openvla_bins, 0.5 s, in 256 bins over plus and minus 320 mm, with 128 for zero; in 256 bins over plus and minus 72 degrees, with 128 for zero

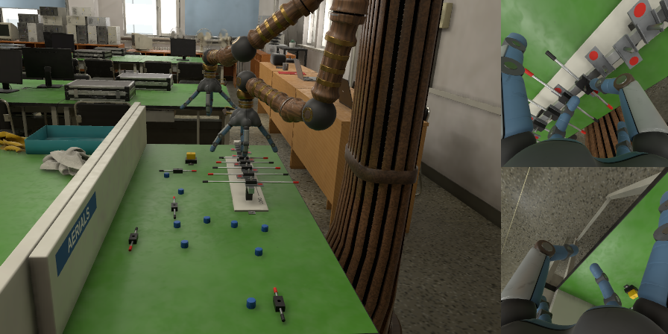R -219 -295 2327, -4 95 32, -3 31 -95, 39, tips 0 -30 179, 145 0 157, 0 29 179, -145 0 159. L -26 -68 1795, -4 95 31, -11 -31 94, 35, tips 0 27 178, 129 0 170, 0 -28 178, -129 0 170. Base. Camera 624, 4 -95 -31

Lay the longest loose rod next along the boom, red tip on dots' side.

128 128 128 128 128 128 51 128 128 128 128 128 128 128 128 128 128 128 128 118 127 84 128 156 137 49 128 128 128 133 128 125 128 128 128 123 128 124 128 128 128
